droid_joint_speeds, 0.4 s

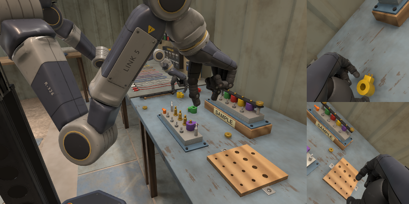R joints 48 37 -18 108 36 -109 -18, 439 -354 252, 0 0 -100, 99 17 0, 22, tips 15 21 124, 15 73 125, 7 44 74, -10 40 66, -21 39 59. L joints 27 49 -54 49 43 -49 -8, 652 213 41, 0 0 -100, -96 28 0, 27, tips 15 -18 125, 15 -76 125, 7 -44 74, -10 -40 66, -22 -39 59. Torso joints 635. Base. Camera 204 -688 425, 28 87 -41, 94 -33 -5

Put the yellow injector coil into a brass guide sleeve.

[0.00, 0.00, 0.00, 0.00, 0.00, 0.00, 0.00, 0.77, 0.000, 0.000, 0.000, 0.000, 0.000, 0.000, 0.000, 0.000, 0.000, 0.000, 0.000, 0.000, 0.000, 0.000, 0.000, -0.03, -0.02, 0.01, -0.09, 0.02, 0.07, -0.04, 0.72, 0.000, 0.000, 0.000, 0.000, 0.000, 0.000, 0.000, 0.000, 0.000, 0.000, 0.000, 0.000, 0.000, 0.000, 0.000, 0.000, 0.000, 0.000, 0.000]
